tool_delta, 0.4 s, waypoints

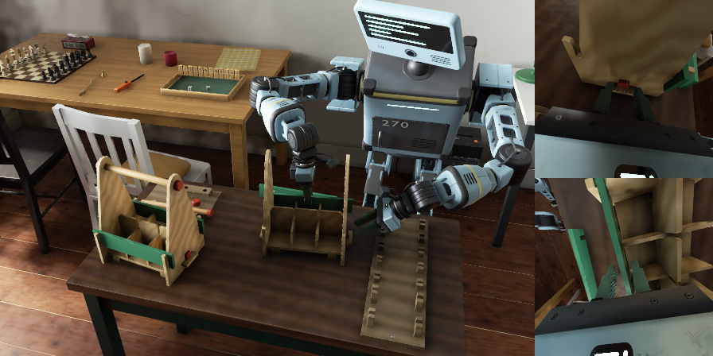R 104 904 1234, 10 99 -2, -16 -1 -99, 26. L 244 940 1130, -78 61 13, 17 0 99, 36. Base. Camera 1010, -1 56 83, 100 2 0

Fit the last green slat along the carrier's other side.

R484457479499500512500 L500500500 B500500500
